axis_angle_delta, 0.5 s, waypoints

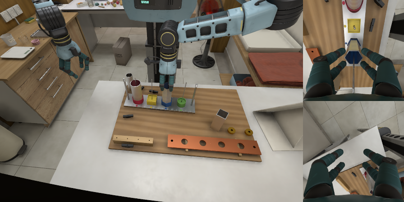R 336 -329 194, -1 0 -100, -91 41 1, 45, tips 19 -31 131, 19 31 131, -19 30 131, -19 -30 131. L 333 69 150, 1 1 -100, -100 0 -1, 35, tips 19 25 131, 19 -26 131, -19 -26 131, -19 26 131. Base. Camera 816 97 608, -63 -14 -76, -16 99 -4

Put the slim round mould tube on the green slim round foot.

right position: 0.0 0.0 0.0; gripper: 4.5; thumb: 0.0 -0.1 0.0; index: 0.0 0.0 0.0; middle: 0.0 0.1 0.0; ring: 0.0 0.0 0.0
left position: -3.0 -7.2 5.5; rotation: -0.04 0.23 0.97 1.9; gripper: 2.1; thumb: 0.0 -0.7 -0.1; index: 0.0 0.9 -0.2; middle: 0.0 0.9 -0.1; ring: 0.0 -0.8 -0.2
base: 0.0 0.0 0.0
